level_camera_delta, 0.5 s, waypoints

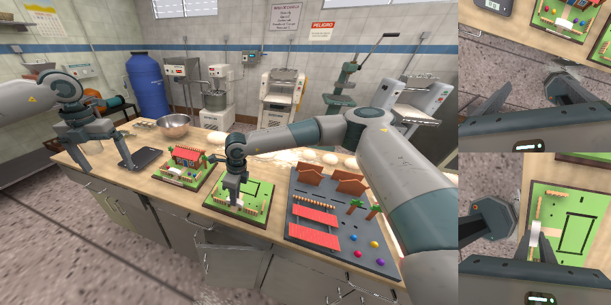R 23 514 395, 0 100 0, 37 0 93, 22. L -409 342 397, 0 100 0, 100 0 9, 128. Base. Camera 594, 0 58 82, 100 0 0

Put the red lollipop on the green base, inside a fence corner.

R500495500500500500515 L500500500500500500500 B500500500
